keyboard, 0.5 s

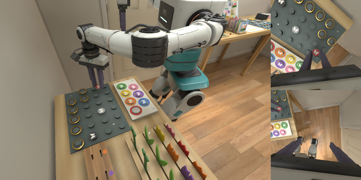R -71 255 836, 0 100 0, -14 0 99, 128. L -181 432 519, -1 100 0, -94 0 34, 32. Base. Camera 1285, 1 67 75, 100 -2 0

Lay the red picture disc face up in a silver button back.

L> d86 r2 s58 x4
